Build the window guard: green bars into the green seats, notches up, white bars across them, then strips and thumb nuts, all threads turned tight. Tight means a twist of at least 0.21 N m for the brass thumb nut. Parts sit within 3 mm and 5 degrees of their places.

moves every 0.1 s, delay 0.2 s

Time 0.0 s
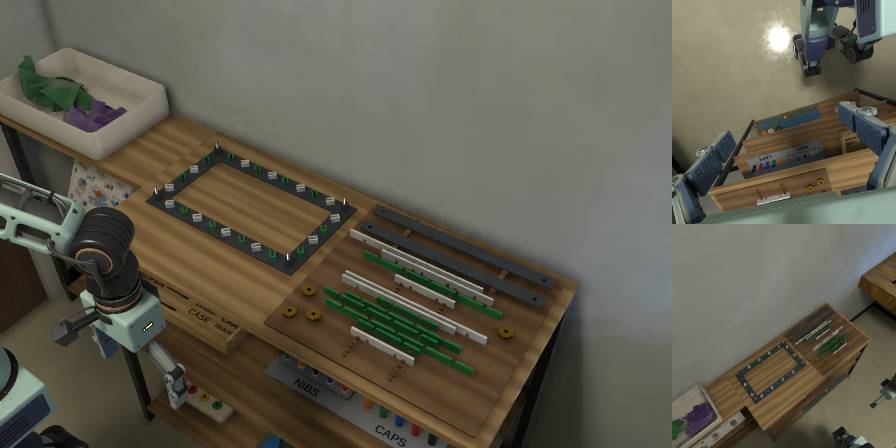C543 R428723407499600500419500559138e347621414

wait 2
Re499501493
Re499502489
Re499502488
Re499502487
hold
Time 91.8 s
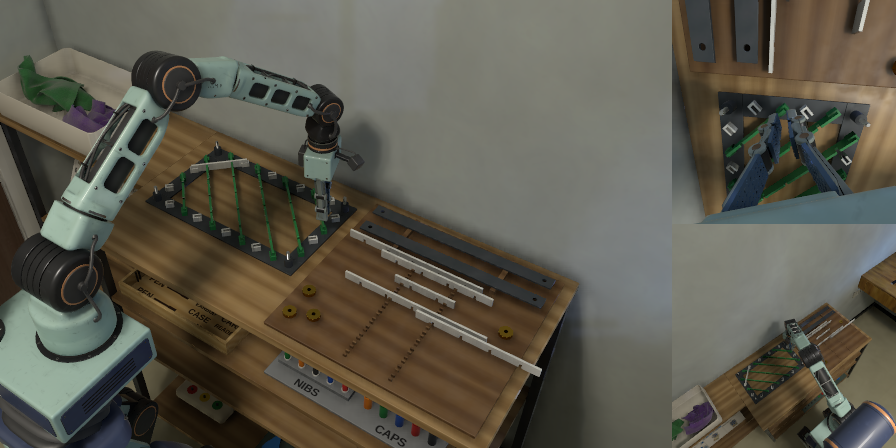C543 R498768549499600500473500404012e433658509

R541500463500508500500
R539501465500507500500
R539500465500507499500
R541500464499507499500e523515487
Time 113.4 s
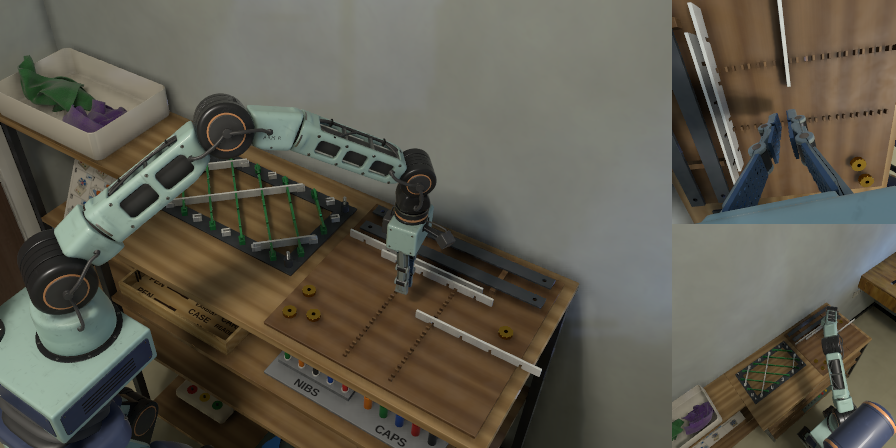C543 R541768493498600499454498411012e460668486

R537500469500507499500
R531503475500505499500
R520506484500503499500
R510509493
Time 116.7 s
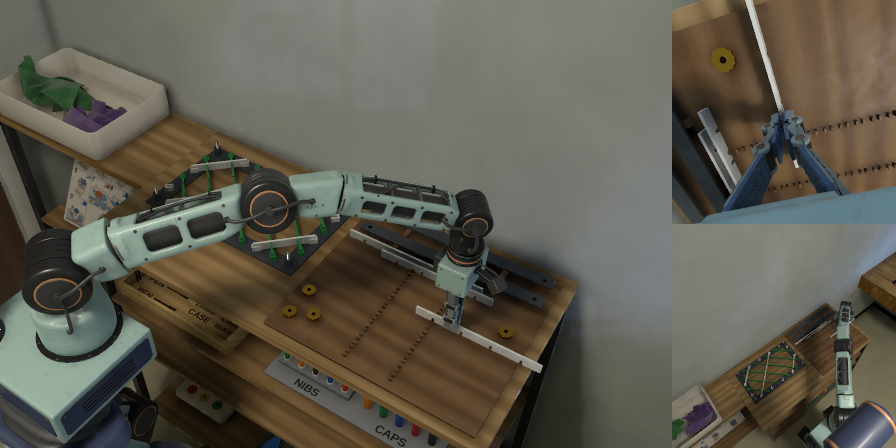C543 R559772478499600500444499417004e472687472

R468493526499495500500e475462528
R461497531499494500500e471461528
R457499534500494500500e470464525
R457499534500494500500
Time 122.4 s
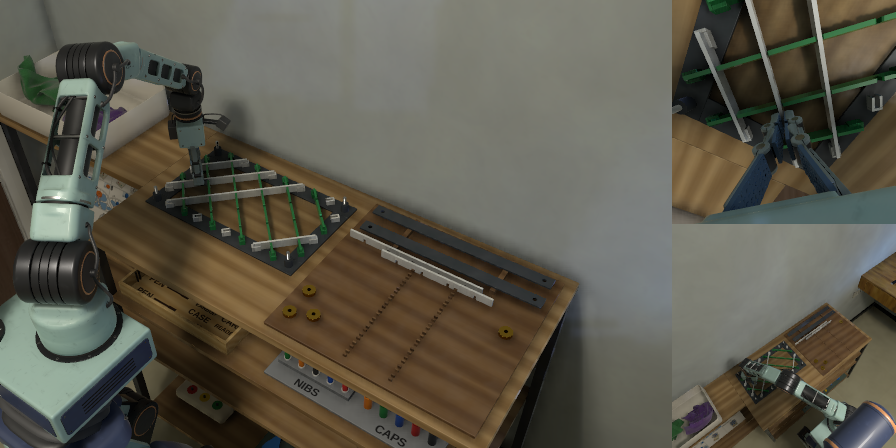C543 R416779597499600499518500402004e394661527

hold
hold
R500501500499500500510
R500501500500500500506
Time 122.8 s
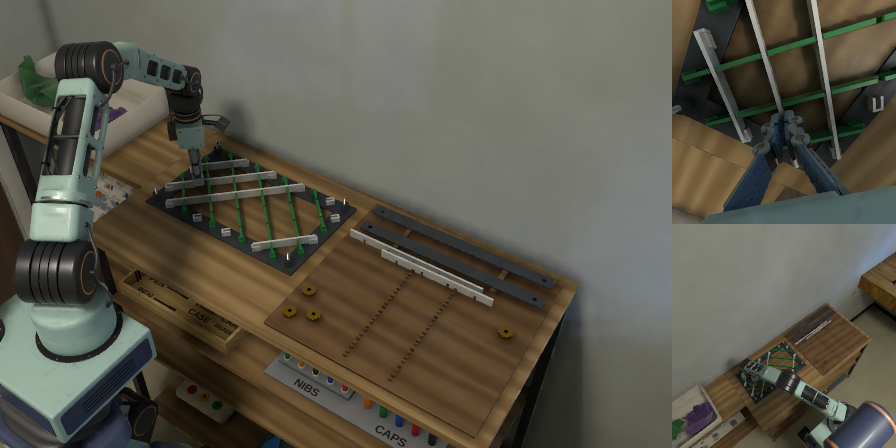C543 R416779596499600500518500402004e394661526

hold
hold
R500499501
R500495501
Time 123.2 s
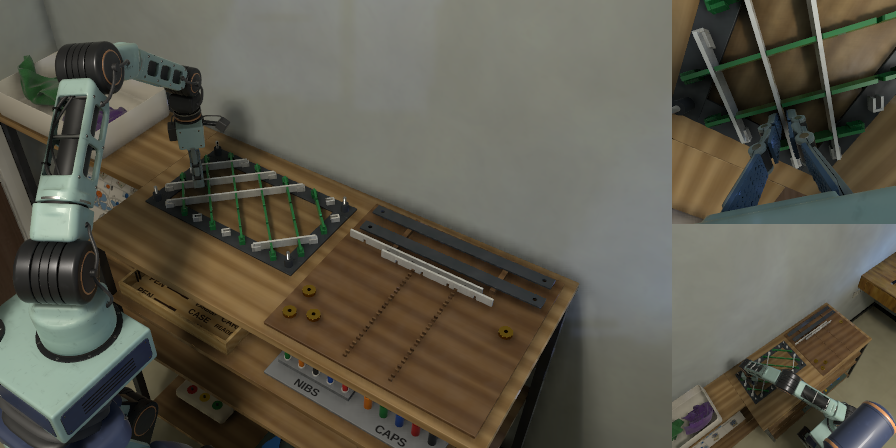C543 R416779596499600500518500402012e394661526

R501489500
R503479498e496491494
R508473495499501500497e498487491
R522479489499504500500
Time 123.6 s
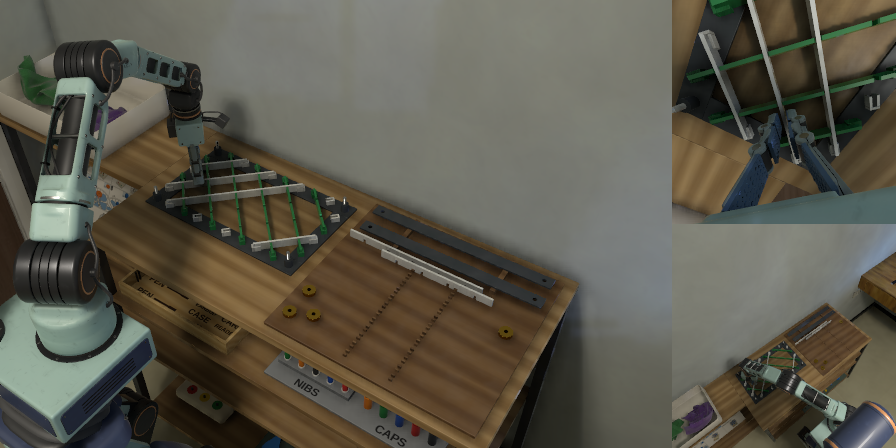C543 R417774596499600500518500402012e393659525

R537490482500508500500
R547498477500510500500
R549499475500510500500
R551500474499510500500e520497493
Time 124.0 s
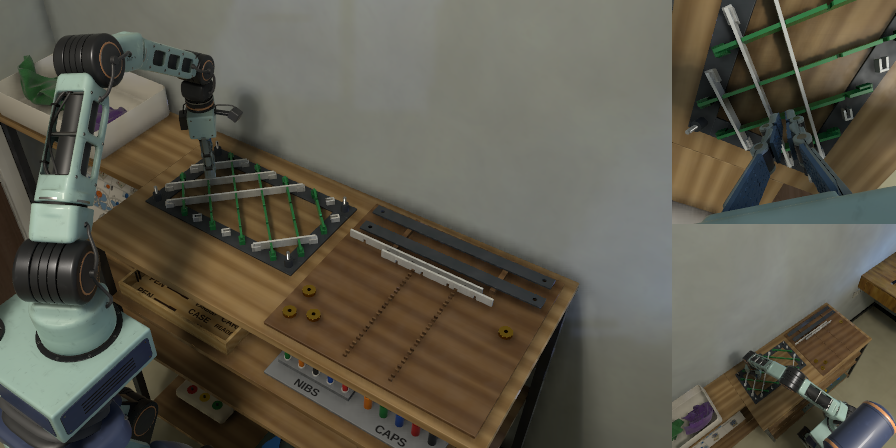C543 R430768589500600500508500400008e399654521

R550500475500510500500e519499494
R550500475500510500500
R550499474500510500500
R551500474499510500500
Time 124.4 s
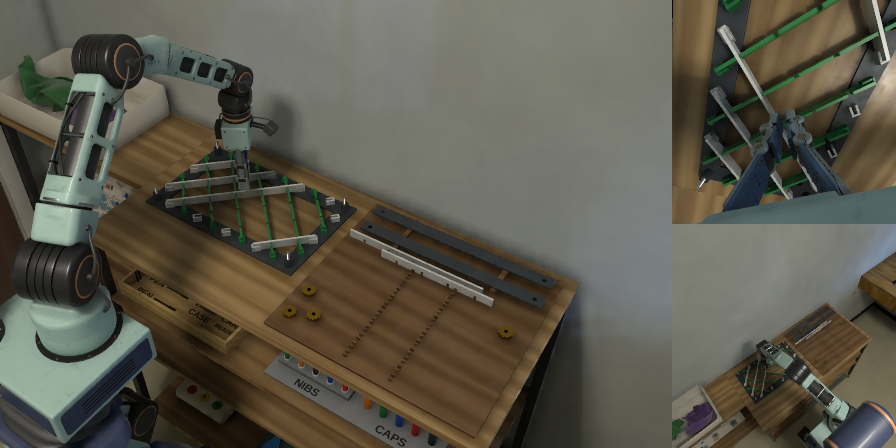C543 R452768578499600500493500400008e408653517

R550500475499510500500
R551500475500510499500e522506496
R549500475500510499500
R550500474500510500500
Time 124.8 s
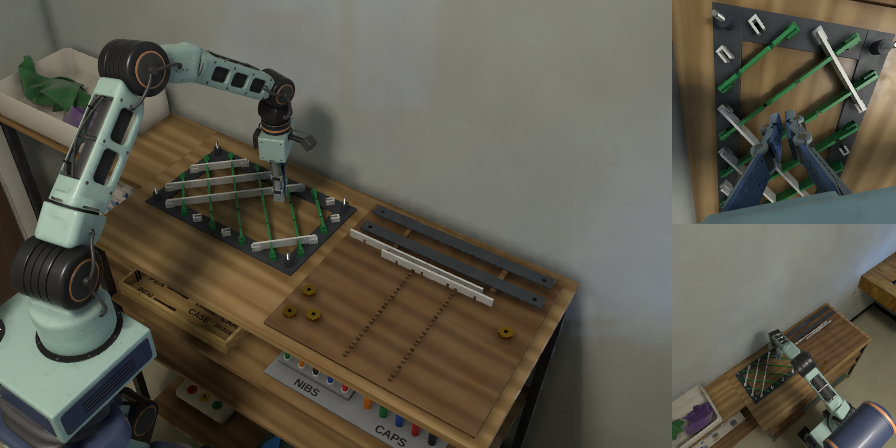C543 R474768566499600500478500403008e419654514

R551500474500510500500
R551500474500510499500
R549500475500510499500
R550501474499511500500e528520495
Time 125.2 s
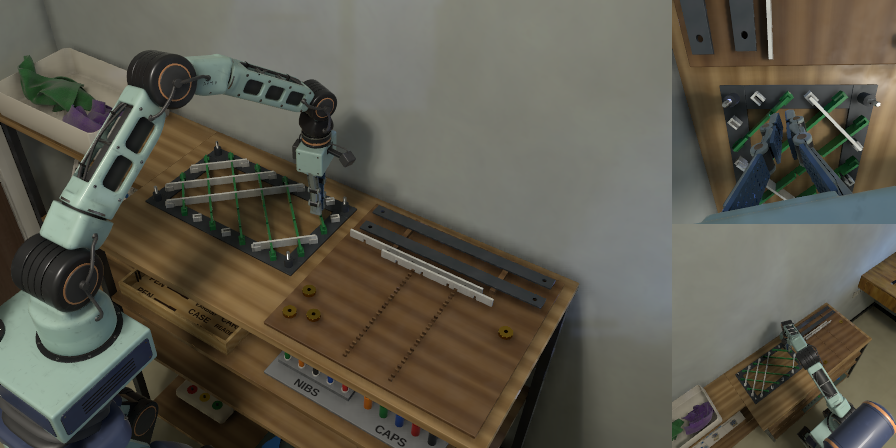C543 R496768555499600500463500407008e431659511

R550500475500510500500e528522494
R547500477500509499500
R544500477500509499500
R531504485500506500500
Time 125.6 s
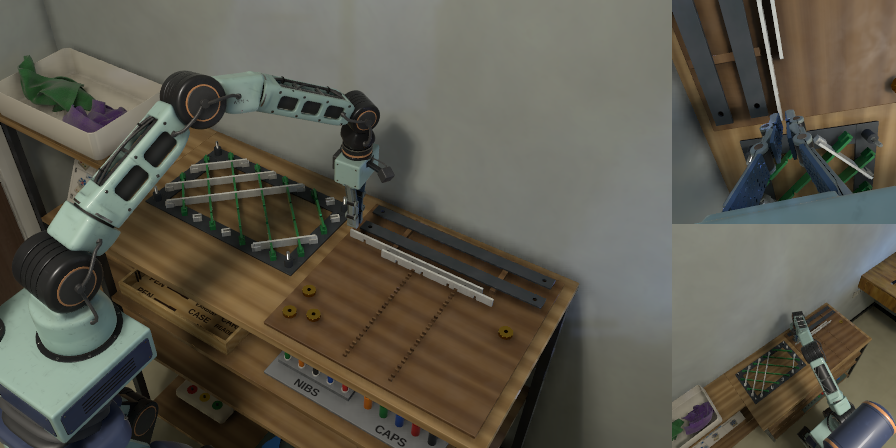C543 R518768543499600499449499414008e444668508

R517508492500503500500
R506511497500501499500
R501510499
R500506500
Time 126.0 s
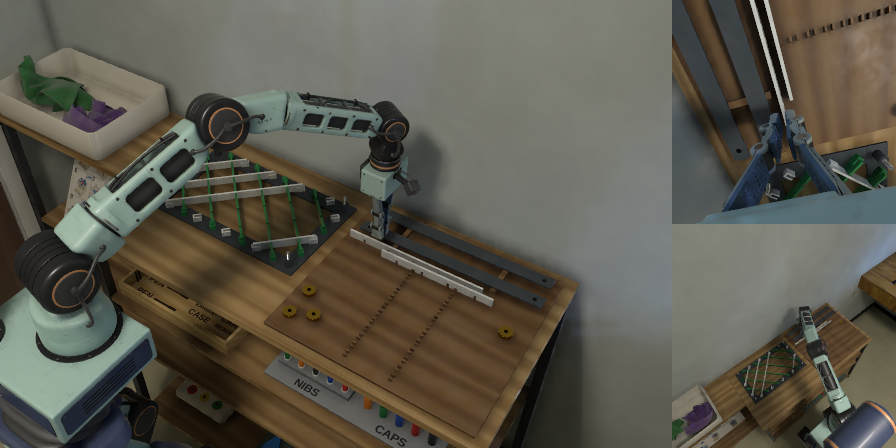C543 R527771539498600499444499417008e451675505

hold
hold
hold
R500503500
R500506500
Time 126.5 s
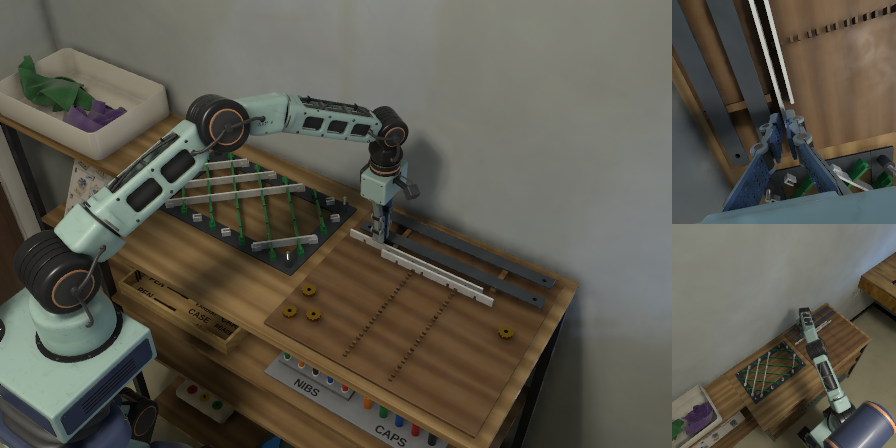C543 R527773539499600499444499417008e451675506

R500509500
R500511500
R499510500
R500507501500500500492
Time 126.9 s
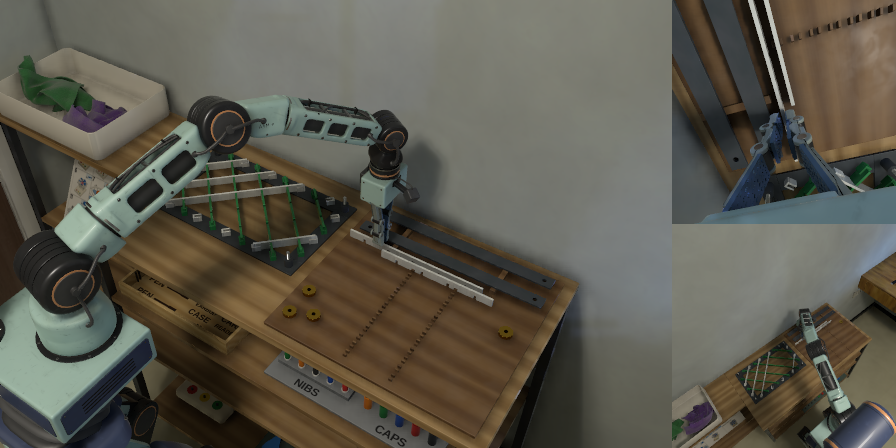C543 R527776539499600499444499417008e451677506

R500504501
hold
hold
hold
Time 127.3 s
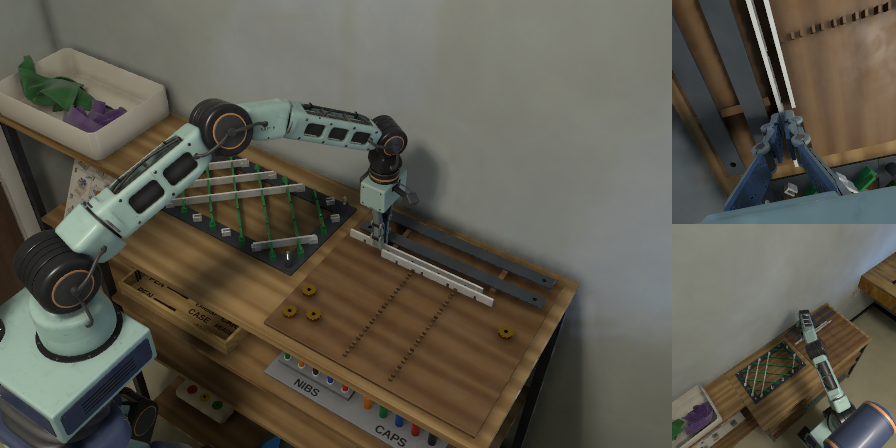C543 R527778539499600499444499417005e452678506

hold
R500497500
R500491500
R500478500
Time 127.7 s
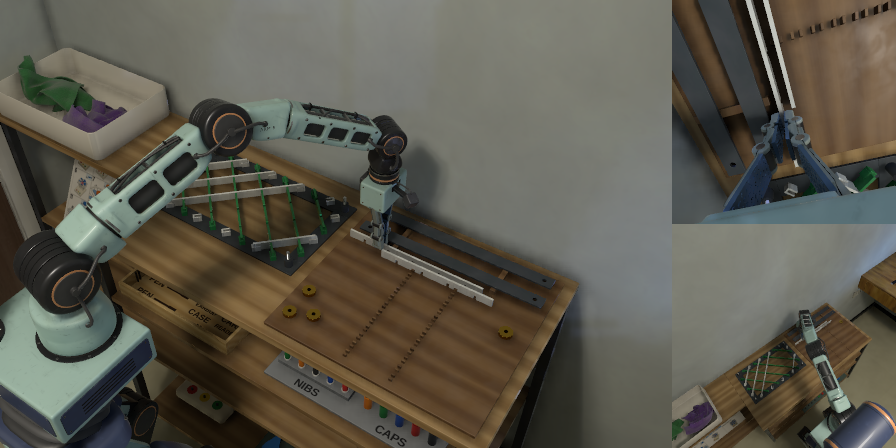C543 R526778539499600499444499417004e451678506

R498468500
R490469503499498499500
R479476507499495499500e480476505
R464486512500491500500e472472508
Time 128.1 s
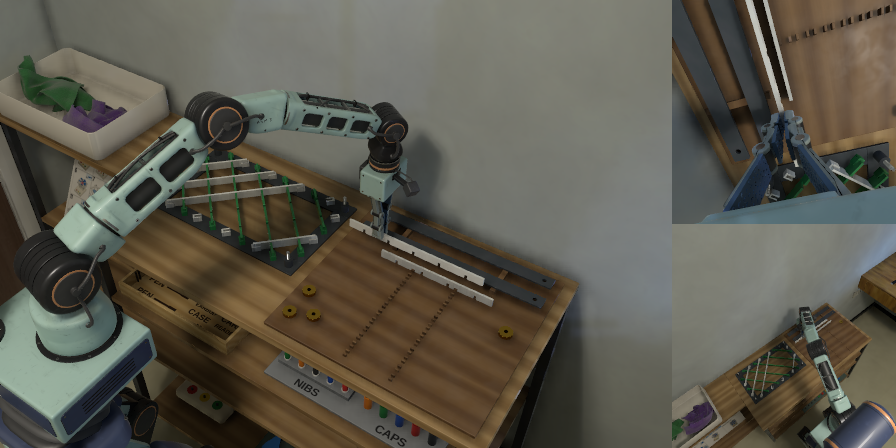C543 R525767539499600500445499417004e449671505

R455494514500489500500
R450499515499488500500
R449499516499487500500
R449499516499487500500
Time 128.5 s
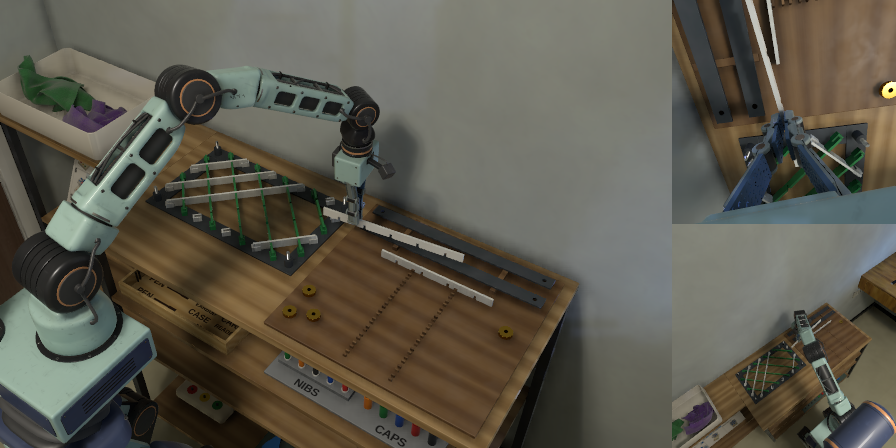C543 R507764545499600500459499409004e436659507

R449499516499488500500
R448500516499487500500e471484502
R449499516500487501500e472486502
R449499516500487501500
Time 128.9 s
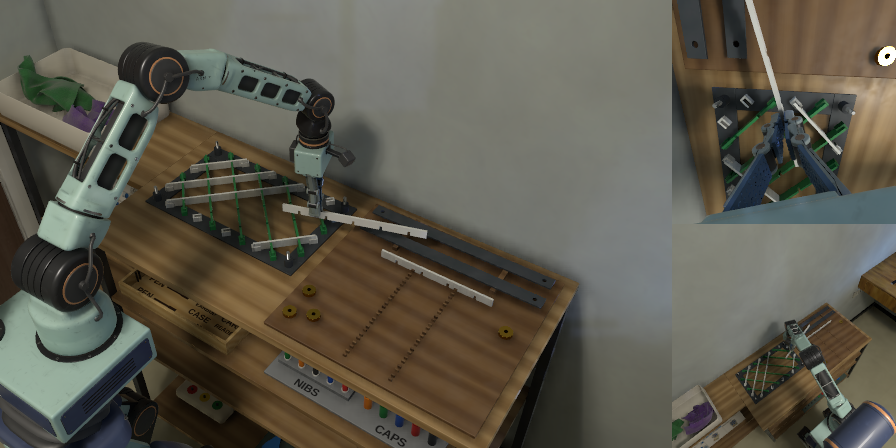C543 R485764552499600499477499403004e423650508

R449499516500488500500
R448499516499488500500
R450499516499488500500
R448500516500487500500
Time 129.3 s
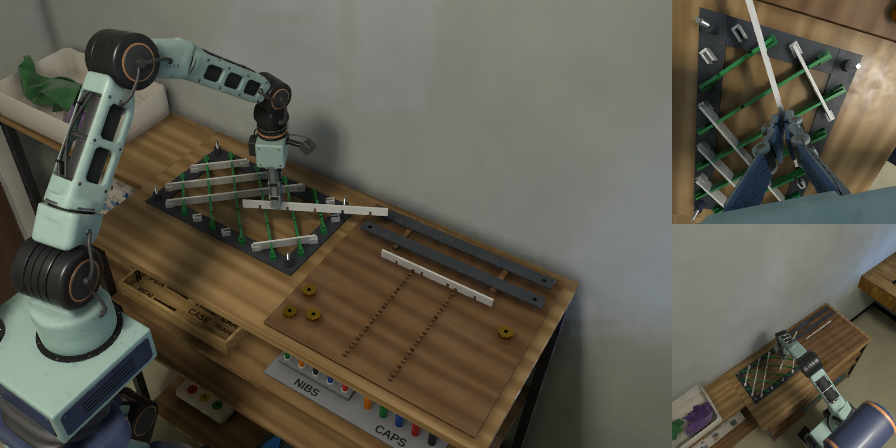C543 R462764560499600499496499400004e413645508

R450499516500487500500
R459500513500490500500e482497502
R468503510500492501500e486499503
R481511505e493503505
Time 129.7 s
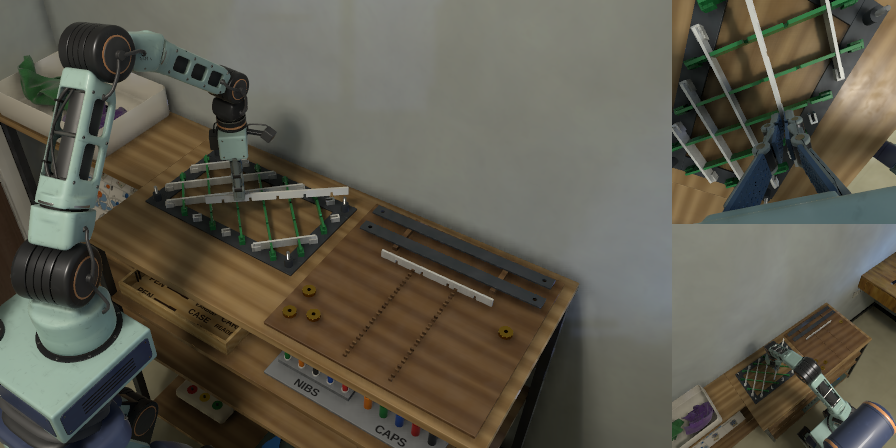C543 R442764567499600498514498401004e404643508

R493518502
R499517501
R501511500
R500504500501499499500
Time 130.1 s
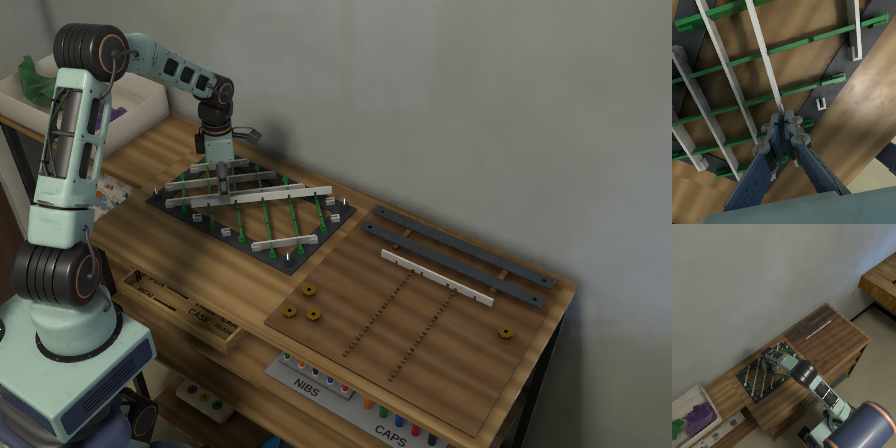C543 R437771568497600498518498402004e403645511

R500500500
hold
hold
hold
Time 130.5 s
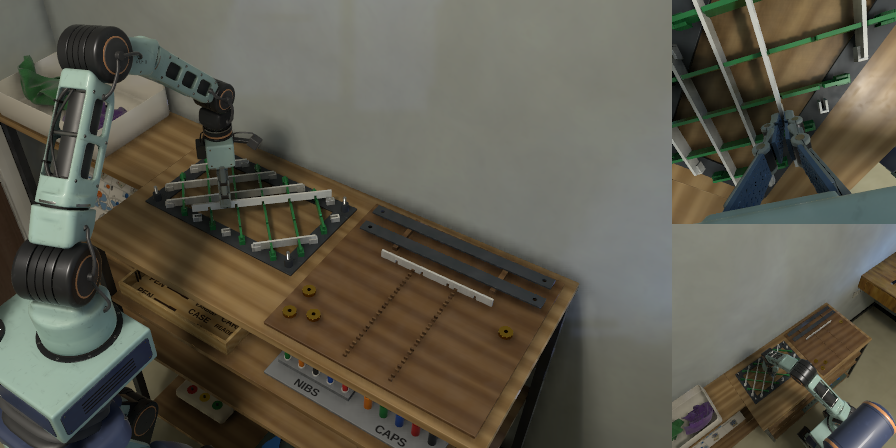C543 R437772568497600498519499402004e403645511

R500500500501501498500
R501501500
R501502500501500498500
R501503499
R500504499500500500500
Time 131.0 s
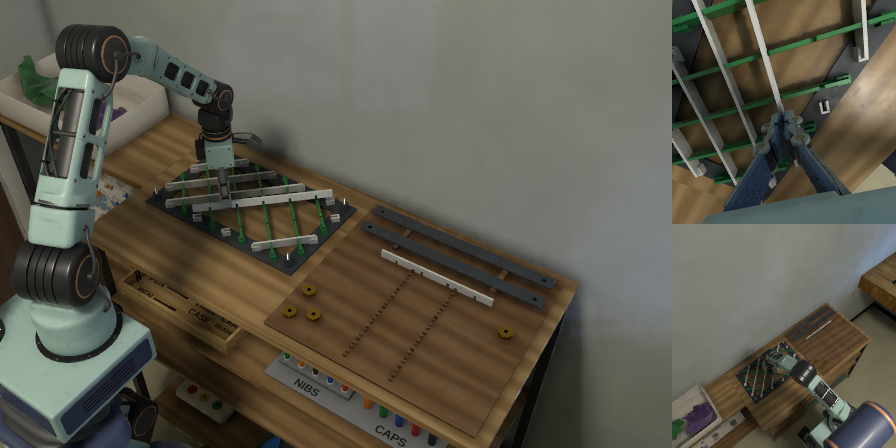C543 R437772568499600499518500402004e403645511

R500504500
R500503501500500500500
R500503500500500500500
R501502500500500501500
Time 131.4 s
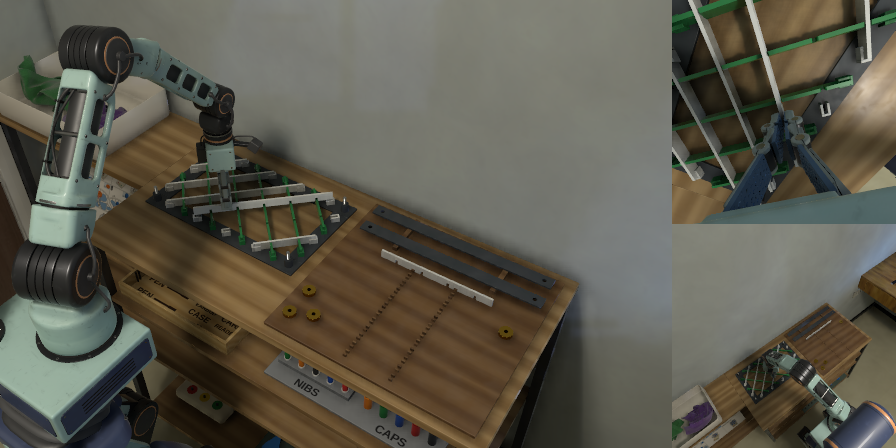C543 R437774568498600499518499402004e404646512

R502502500
R501503500
R500504500501500498500
R500504500501500497500
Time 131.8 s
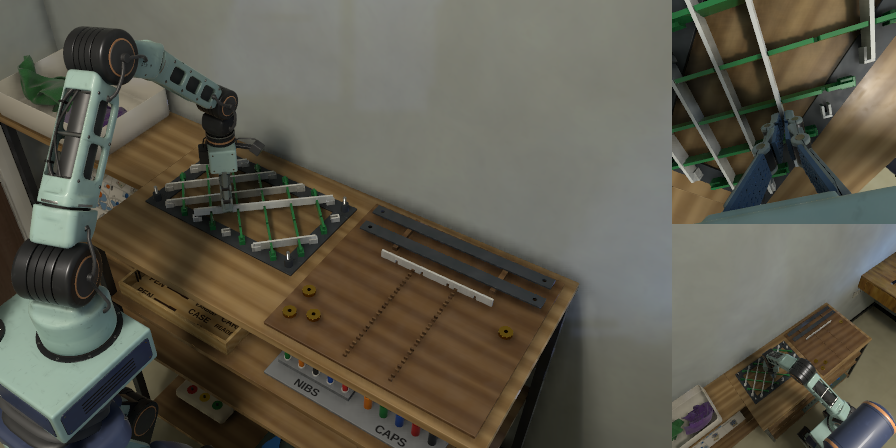C543 R437776568497600499518500402004e405647513

R500504500501500497500
R500504500
R500504500500500498500
hold
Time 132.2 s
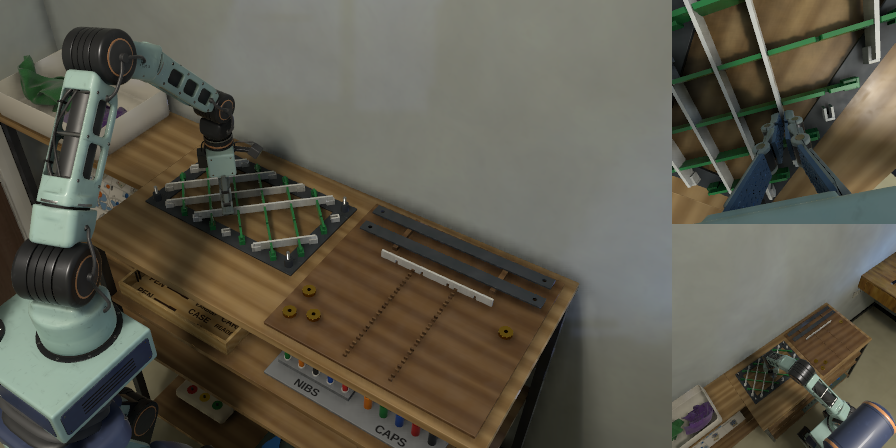C543 R437778568499600500518500402004e404648514

hold
R500501500500500500510
R500501500500500500506
hold
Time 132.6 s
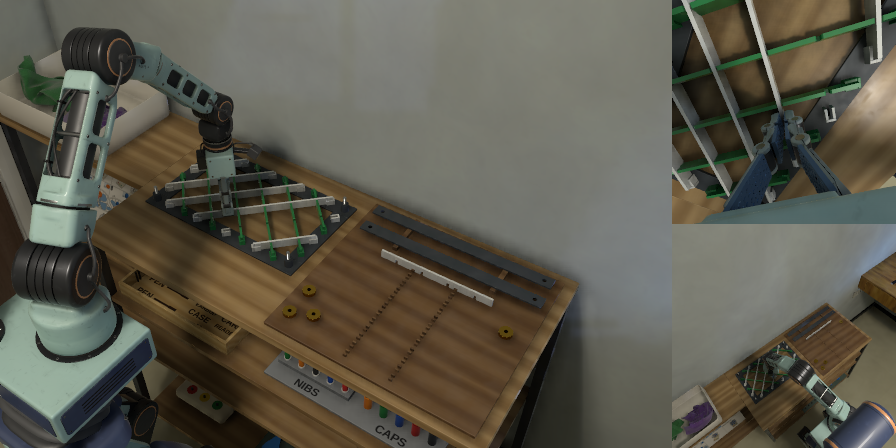C543 R437779568500600500518500402005e404648514

hold
R500499499
R500495500
R501488500
R503479499500501500500
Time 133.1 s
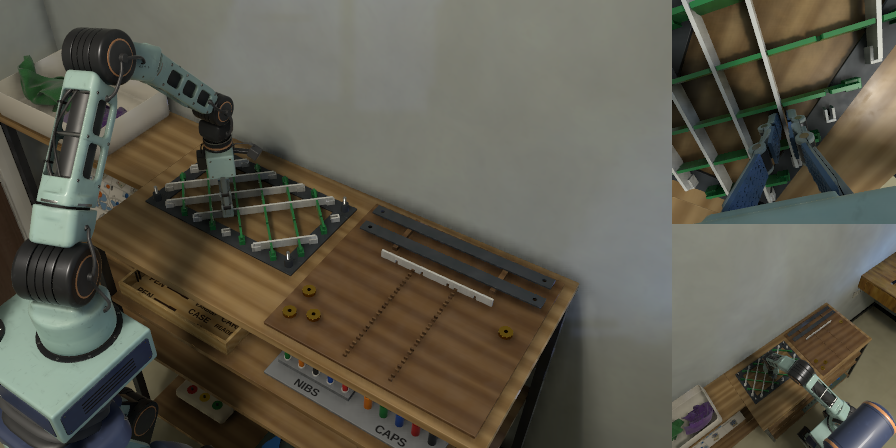C543 R437779568500600500518500402012e404648514

R508474496500502500500
R522481490500505500500e503492491
R537491485500508500500
R548498481500510500500
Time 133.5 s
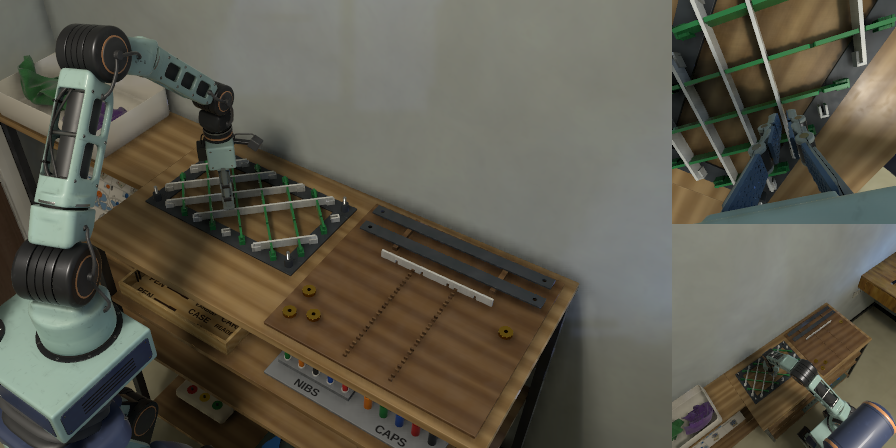C543 R440769567500600500516500401012e404643509

R552500479500511500500
R552500479500511500500
R553500478500511500500e524509499
R552500479500511500500e523510500
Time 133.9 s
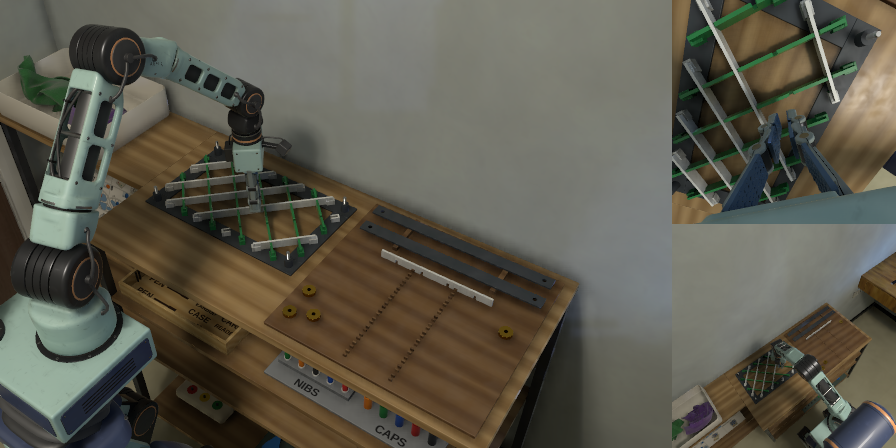C543 R461768558500600500501500400012e414645507

R552500478499511500500e526512499
R553500478500511500500e527513498
R552500478500511500500
R552500479500511500500
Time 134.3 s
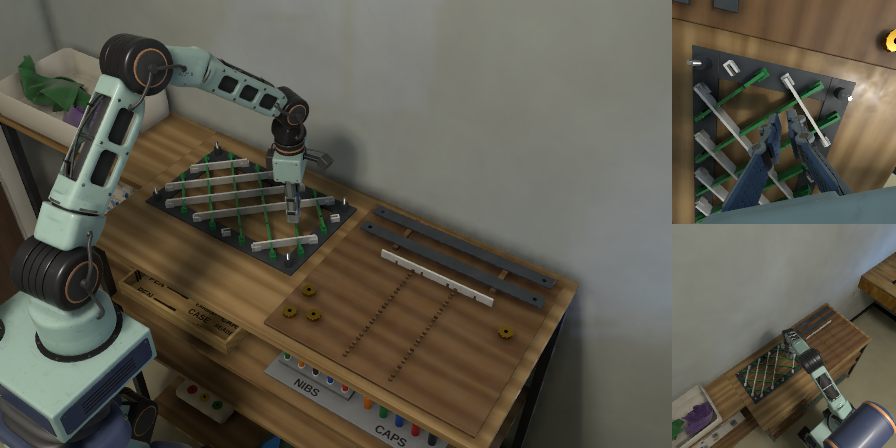C543 R483768549499600499484499401012e425650507

R552500479500511499500
R553500478500511499500
R552500479500511500500
R553500478500512500500
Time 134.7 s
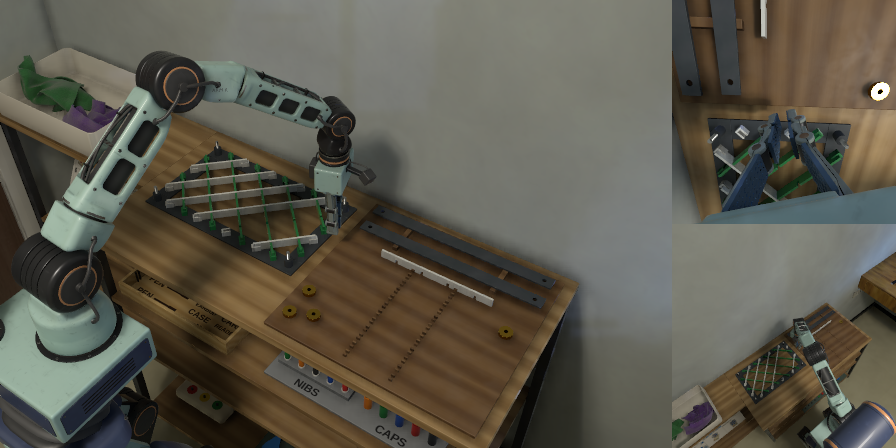C543 R506768539499600500468499405012e438658505

R552500479500511499500e531530493
R548500480500510499500e529532491
R545501482500510499500e530535488
R532504487500507499500
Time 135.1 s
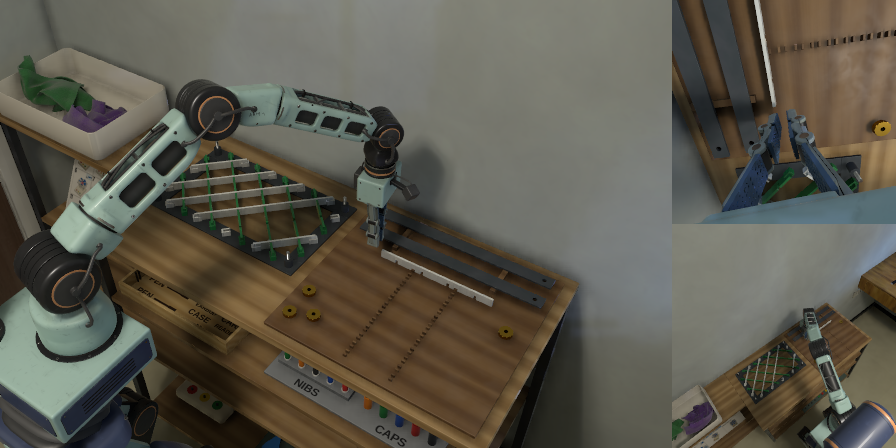C543 R529768529499600499452499412012e453672501

R517508494500503499500
R506510499
R503510500
R501506500
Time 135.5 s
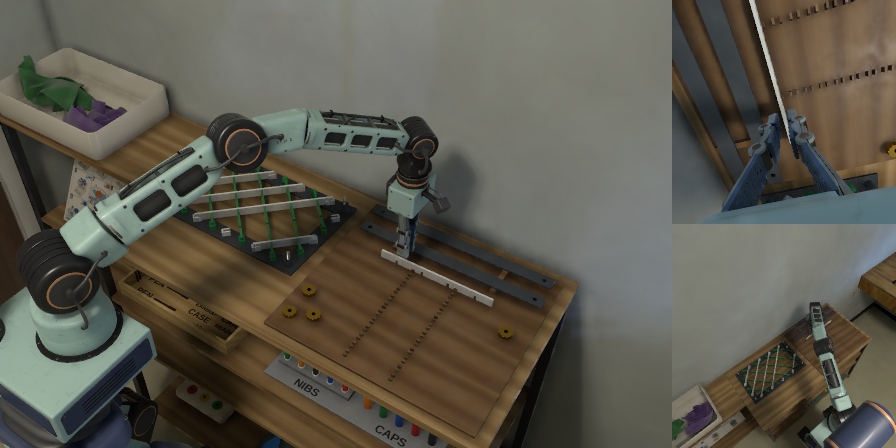C543 R540771524499600499445498417012e460682497

hold
hold
R500502500
R500506500
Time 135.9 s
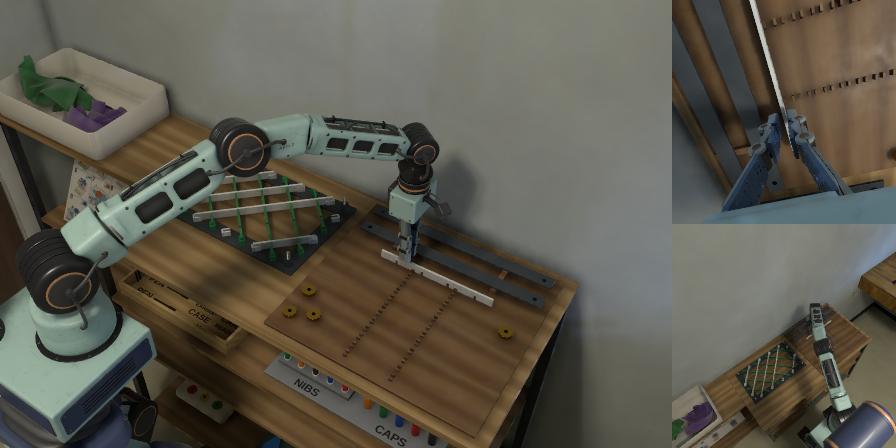C543 R541773524499600499445499417012e460682498

R500510500
R500511499
R500510499500501500500
R500507500500501500488
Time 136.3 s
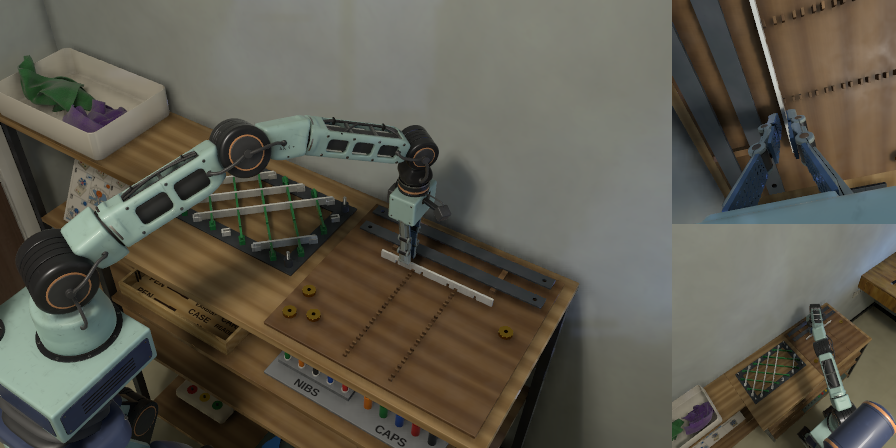C543 R540776524499600499445499417012e460684498

R500504500
R500502500
hold
hold
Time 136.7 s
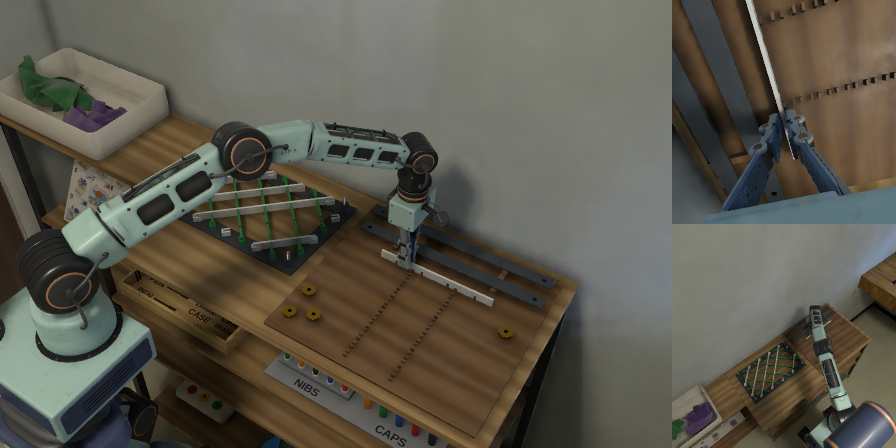C543 R540778524499600499444499417005e461685498

hold
hold
R500496500
R500489500
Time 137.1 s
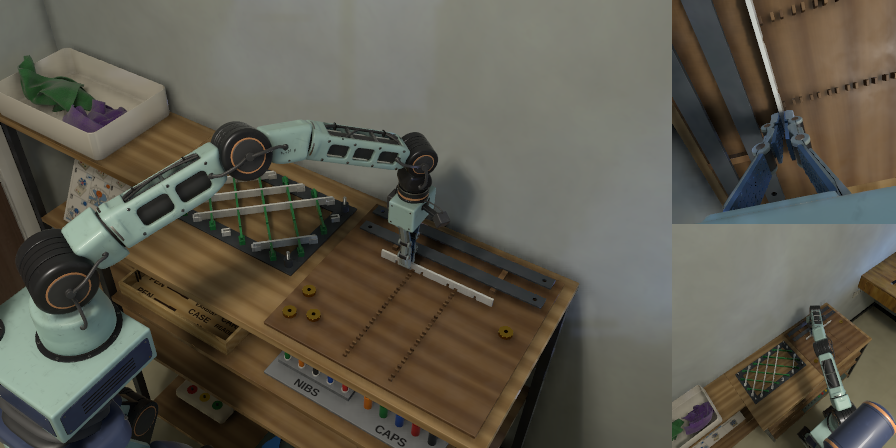C543 R540778524499600499444499417004e461685498

R499476501
R496468502500499499500
R484474505500495500500
R470484509500492500500
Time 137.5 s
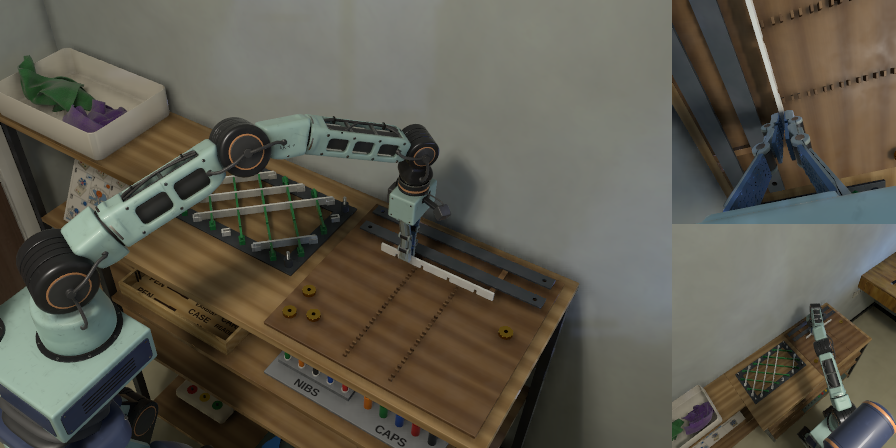C543 R540770524499600500444499417004e459680497

R457493514499490500500e468464514
R449497518499488500500e464465514
R447499518499487500500e465468510
R446499517499486501500e466471507
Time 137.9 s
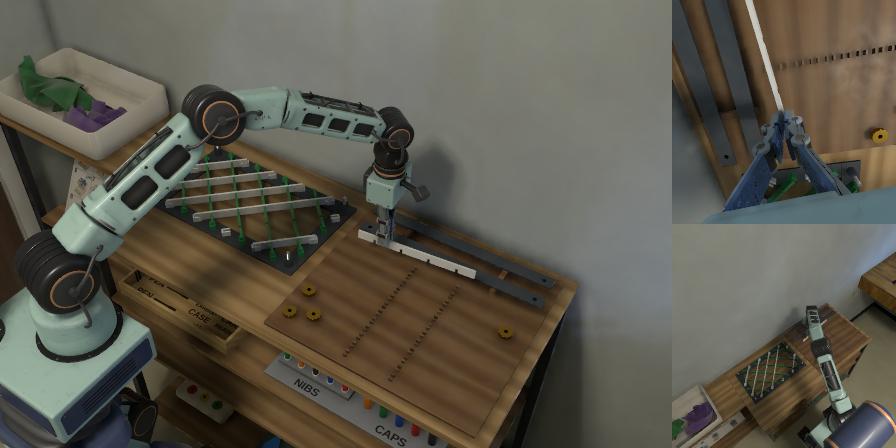C543 R523766530499600500458499409004e446664502

R446499517499486501500e468475505
R446500518500487501500e470477503
R446500518500487501500e471479501
R447499517500487500500e472482500
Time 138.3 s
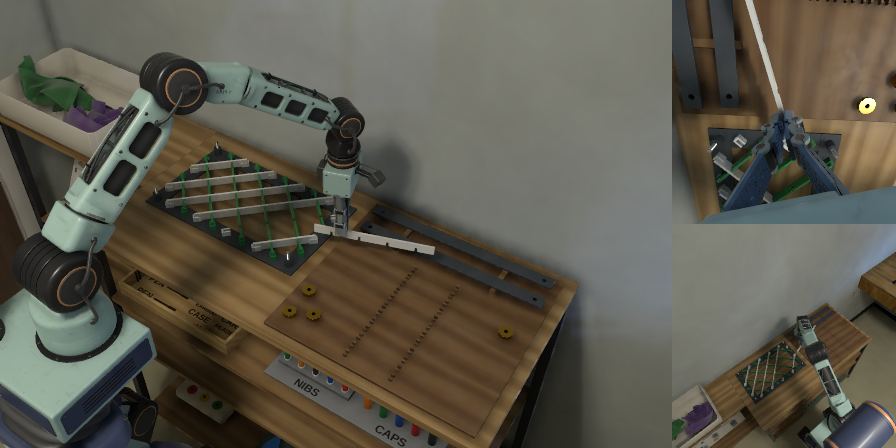C543 R499766538499600499478499403004e432652504

R446499518500487500500e472484500
R446499518499487501500e473486500
R446499519499486501500e475488500
R447500518500486501500e476489499
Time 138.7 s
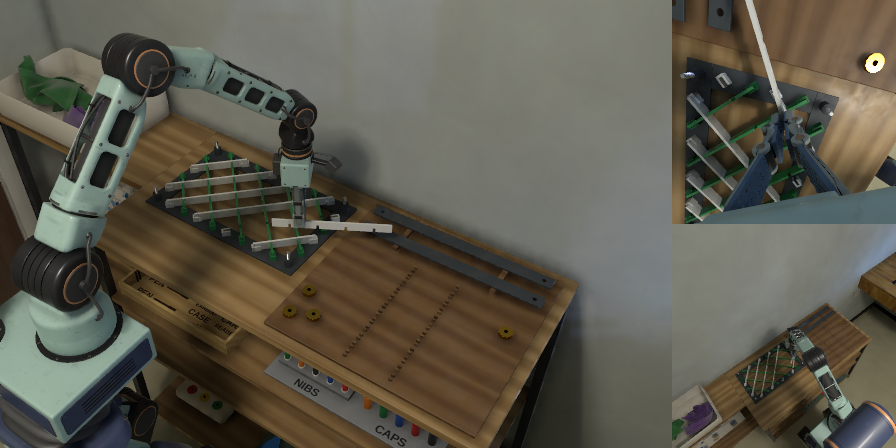C543 R475766546498600499498499400004e420645504

R452499516500488500500e478491499
R458500514500490500500e482494500
R473506509500494501500e490499503
R489511504500497501500
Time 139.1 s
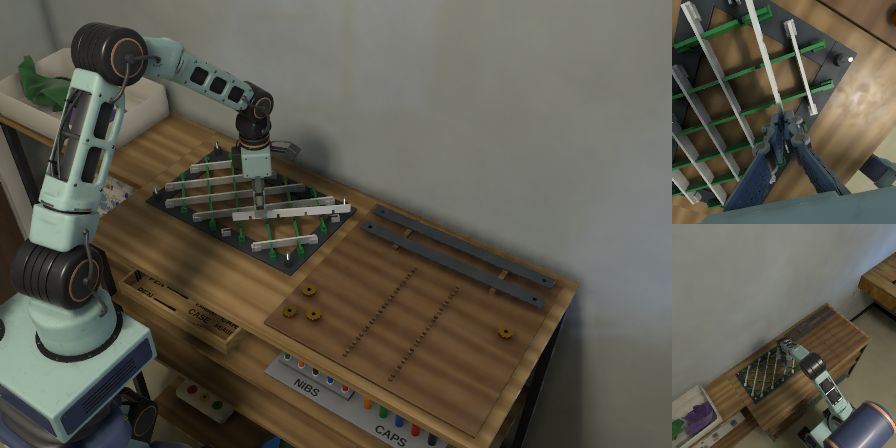C543 R454766554498600498516498401004e410641504

R497513501
R499511500
R500506499
hold
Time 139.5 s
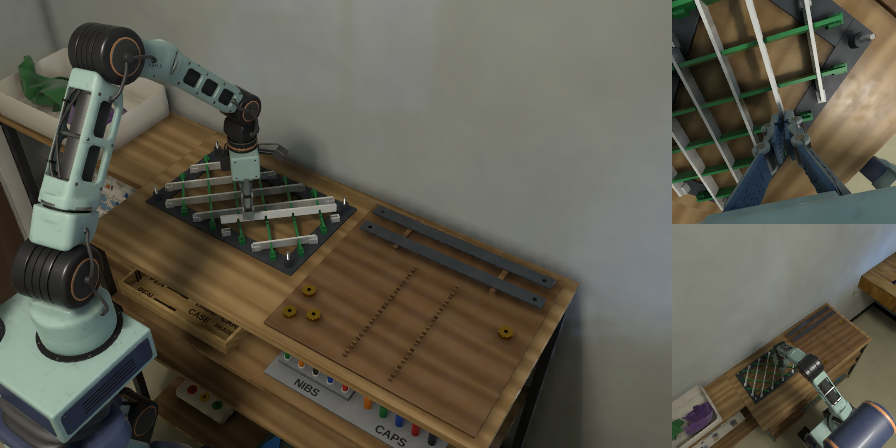C543 R451771555497600498519498402004e410643506

R501499500501500499500
hold
hold
hold
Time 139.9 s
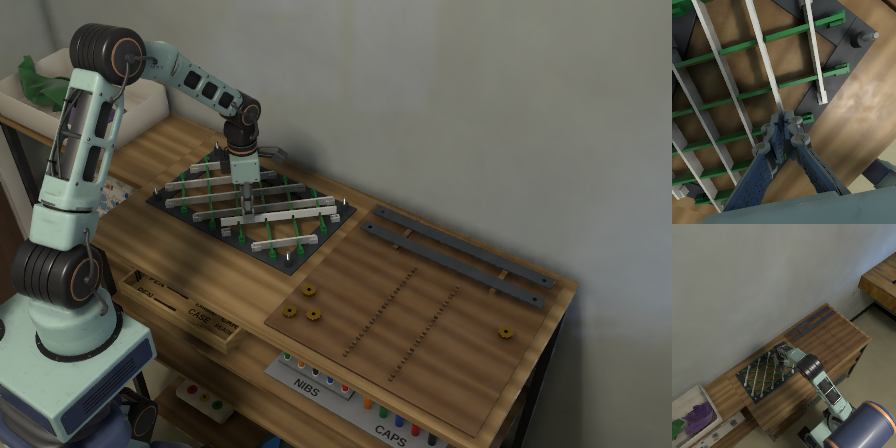C543 R451772555498600499519499402004e410643506

R501500500501501499500
R501502500
R501503500
R500504500
R500504500
